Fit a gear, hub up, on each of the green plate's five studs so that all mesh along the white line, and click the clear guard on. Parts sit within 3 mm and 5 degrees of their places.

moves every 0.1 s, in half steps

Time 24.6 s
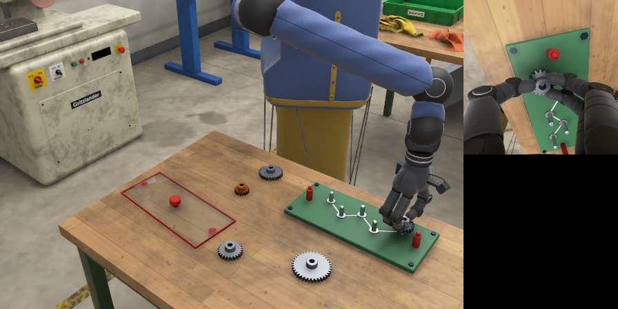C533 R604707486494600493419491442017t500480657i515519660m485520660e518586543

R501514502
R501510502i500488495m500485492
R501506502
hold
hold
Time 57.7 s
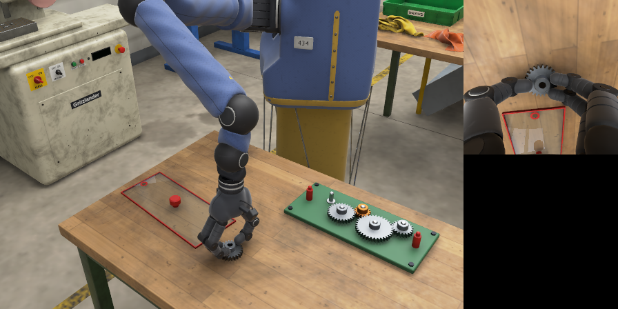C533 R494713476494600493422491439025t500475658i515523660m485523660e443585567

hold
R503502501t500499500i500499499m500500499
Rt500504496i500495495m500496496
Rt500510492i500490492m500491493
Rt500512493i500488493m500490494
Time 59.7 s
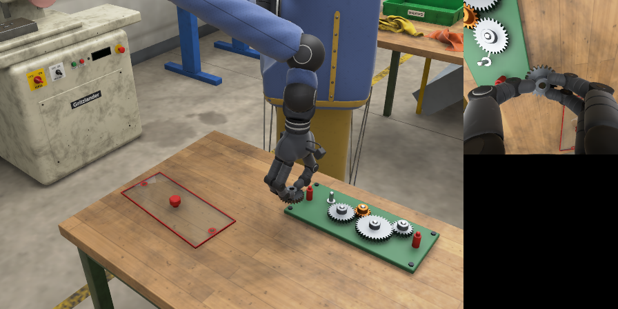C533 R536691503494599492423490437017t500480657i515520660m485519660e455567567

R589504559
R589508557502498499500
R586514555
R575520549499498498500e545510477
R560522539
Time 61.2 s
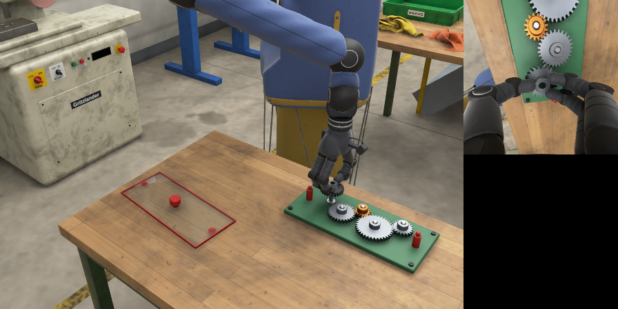C533 R564701519495600492425491435017t500480657i515520660m485519660e473571557

R503510501
R503514501
R503516501
R503518501
R503516501
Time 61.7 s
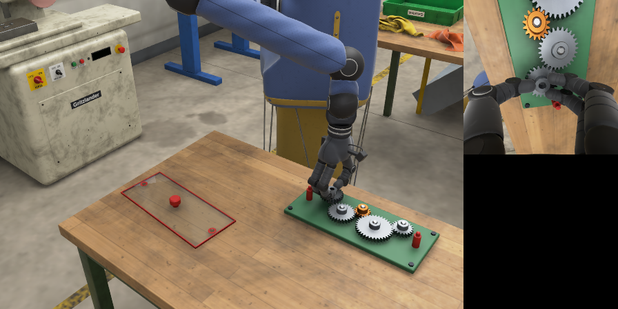C533 R564706519495600492425491435017t500480657i515520660m485519660e474575555

R503514501
R503514501
R501512502
R501506502
hold
hold
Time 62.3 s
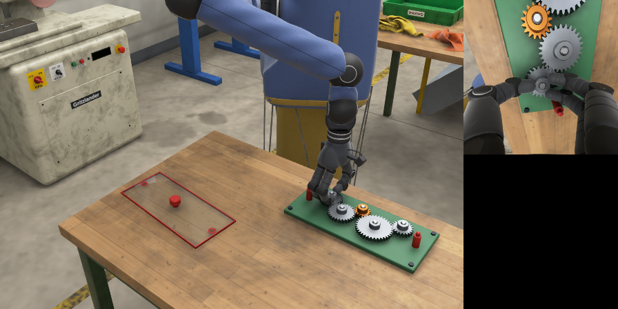C533 R564710519495600492425491435017t500480657i515520660m485519660e474577554

R503500501501500502500t500507497i500492497m500493497
R503498501t500500499i500499500m500499500
R503494501t500498500i500501500m500501500
R503488501t500497500i500503500m500503500
R503476501t500497500i500504500m500505500
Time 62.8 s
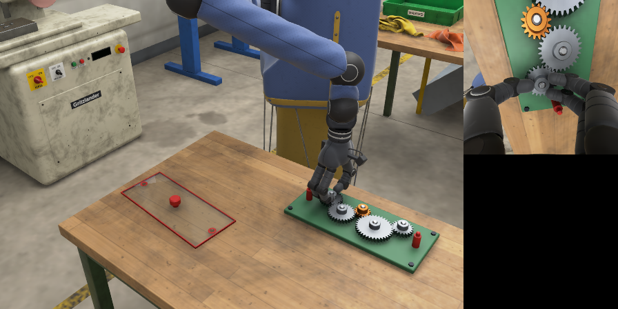C533 R564708519494600492425491435021t500477657i515522660m485521660e475576554

R501464502t500493501i500508500m500509500
R493454504495502497500t500488502i500511500m500512500
R480446504488504496500e461466530
R458448506479506494500
R441458507472508492500t500498500
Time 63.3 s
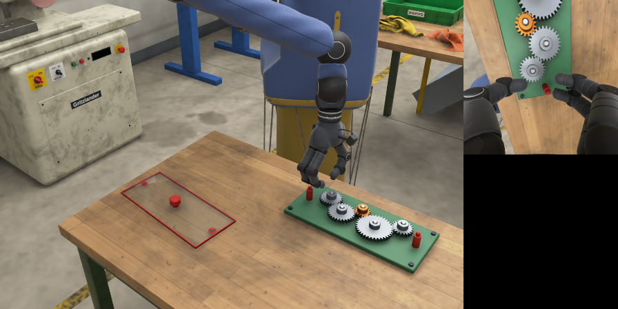C533 R557696520497598480422485439045t500465659i515533661m485533660e466568562

R433470508467510490500
R430480506466512488500
R424486506469514489500e398512555
R412488508471516489500e397516564
R406490508476518491500
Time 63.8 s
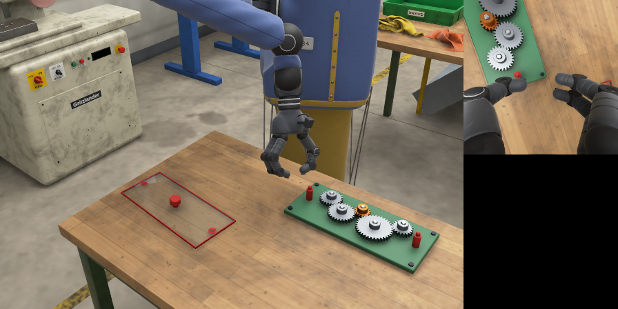C533 R534691521503588453413478455046t500465659i515533661m485533660e439568578

R401490508480520492500
R398494505485522494500e405530570
R398496505492522496500e418526570
R400496504495522497500e426526569
R401498506497522497500e431526572
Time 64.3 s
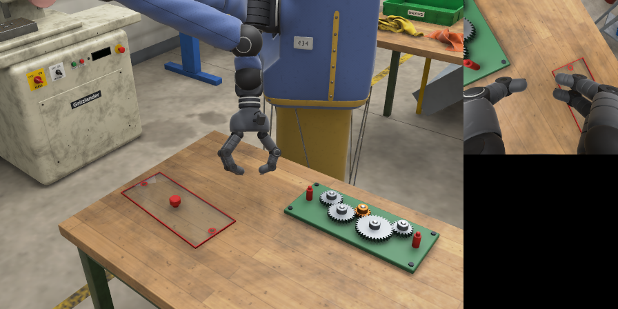C533 R505690522497583444405480476046t500465659i515533661m485533660e415575597

R398502505499524498500
R398506503501522497500
R399512502501520497500e436540574
R400516504501520496500e441540577
R402518503503518495500
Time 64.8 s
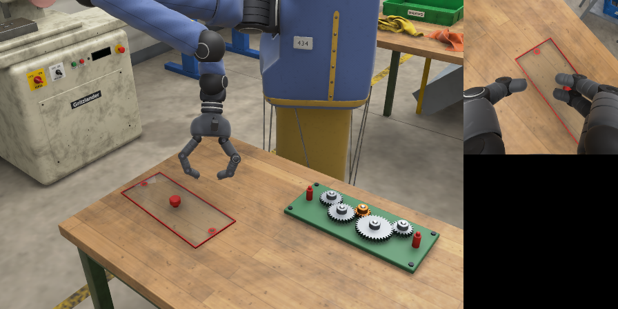C533 R476694523490584446401485495046t500465659i515533661m485533660e398584618

R405524505503516495500e442566579
R415526503503514495500e448578570
R431522502503510497500
R448518503503506497500
R467512503501504497500
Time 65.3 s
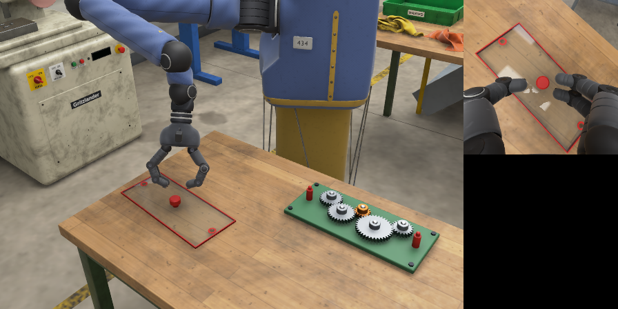C533 R456701523489586450401490504046t500465659i515533661m485533660e387599635

R484504503
R496498501500502500500
hold
hold
R503516495t500503500i500496500m500496500
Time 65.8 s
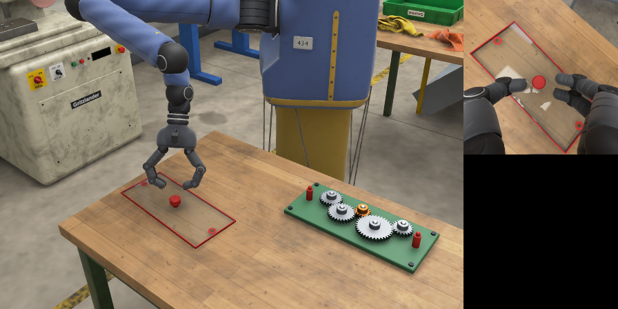C533 R454701523489586450401490505046t500465659i515533661m485533660e386600637

R501536491501500502500
R501546491
R502544493t500503499i500499499
R502532499498500501500t500501500e499514496
R501516504t500501500
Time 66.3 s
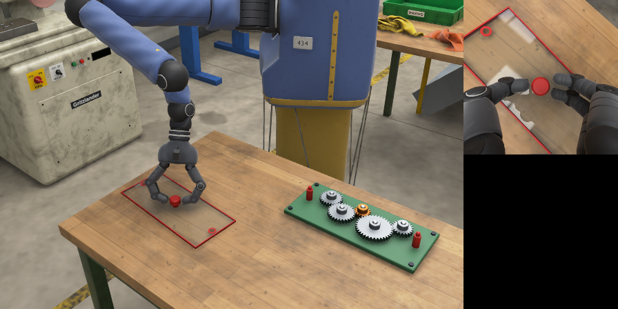C533 R454713521488586450401489505038t500469659i515530660m485530660e387604632

R503504503
hold
hold
Rt500504500i500496501m500496500
Rt500512500i500489501m500488500
Ri500488500m500488500
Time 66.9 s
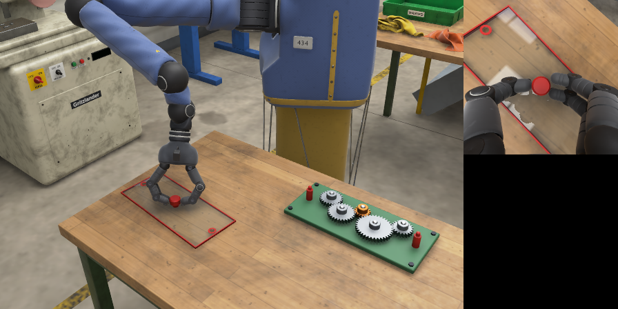C533 R454713521488586450401489505025t500475660i515523661m485523660e387604632

Rt500499500i500492500m500492500
Rt500502496i500498497m500498498
Rt500509492i500493494m500494495
Rt500516491i500490493m500491494
R503488501t500512494i500492496m500492496
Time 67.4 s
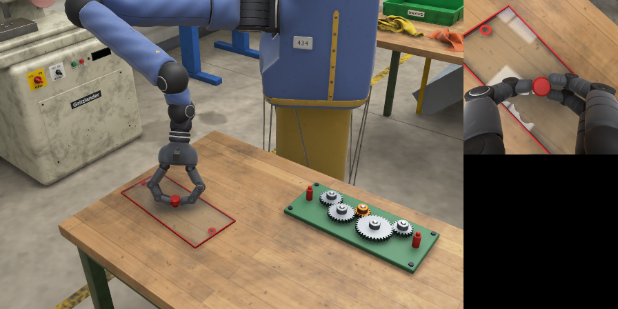C533 R454714521488586450401489505022t500476657i515521659m485521658e387604632

R503476503t500512495i500491497m500491497
R503462503t500513494i500489496m500490496
R506452500t500515493i500488495m500488495
R527446497i500487494m500487494
R552446493t500516492i500486494m500486494
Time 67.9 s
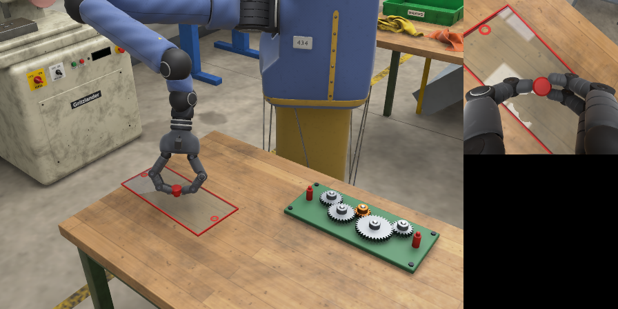C533 R458703521488586450401489505021t500477657i515521659m485521659e387601632

R578452487e536454437
R595458481502498499500e551450420
R607466481e555454414
R608474483500498500500e561462412
R608480483500496500500e566466413
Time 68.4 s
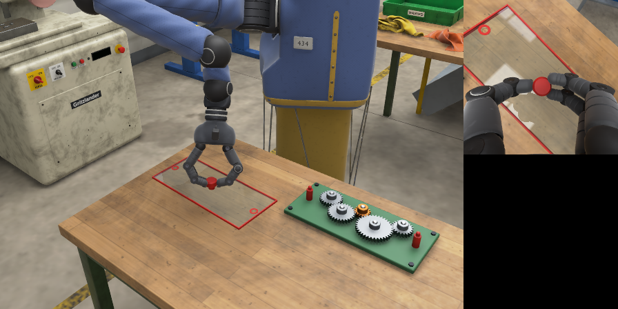C533 R484694515489586450401489503021t500477658i515521660m485521659e402587609

R608484483e572472413
R608488483e575474416
R608490483500498500500e575476422
R608492483499496498500e581480426
R610494482
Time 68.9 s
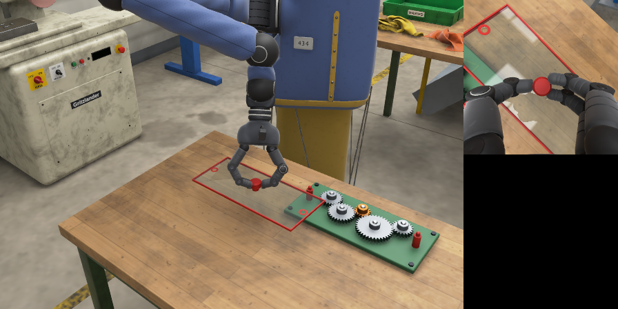C533 R514693509491586450401490501021t500477658i515521660m485521659e425578585

R607494481500496500500
R607494481500496500500
R608496483e591494438
R608498483499498498500e593494444
R608498483499496498500e589498451
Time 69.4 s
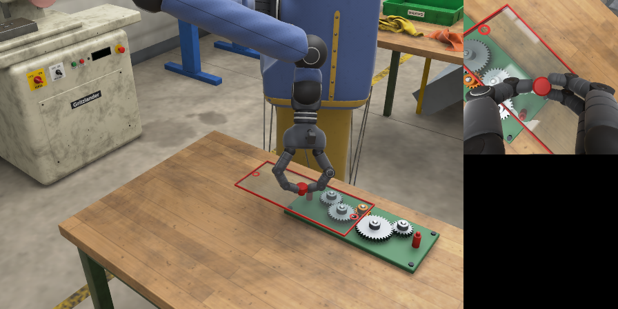C533 R544693503492586450400490499021t500477658i515521660m485521659e451575566

R608498483e592502454
R608498483
R606500481499498498500
R594502483
R578502488500498500500
